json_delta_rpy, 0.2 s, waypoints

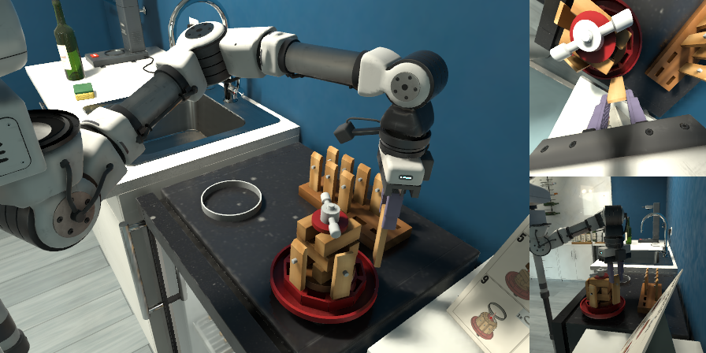R 659 -265 172, 0 0 -100, 76 64 0, 29. Base. Camera 175 -510 568, 56 63 -54, 75 -67 0

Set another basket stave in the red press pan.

{"arm": {"position": {"x": -10.7, "y": 8.7, "z": -9.0}, "rotation": {"roll": 0.0, "pitch": 0.0, "yaw": 5.9}, "grip": 0.16}, "base": {"forward": 0.0, "left": -0.1, "turn_left": 0.0}}
